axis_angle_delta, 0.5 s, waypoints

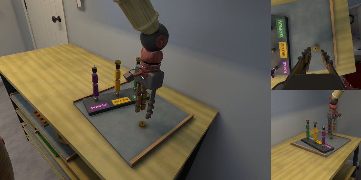R 552 -357 96, 1 0 -100, -41 -91 0, 37. Base. Camera 107 -547 496, 74 40 -54, 51 -85 8

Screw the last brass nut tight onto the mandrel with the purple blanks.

position: 0.1 0.2 -2.5; rotation: 0.01 0.01 1.00 28.5
base: 0.0 0.0 0.0
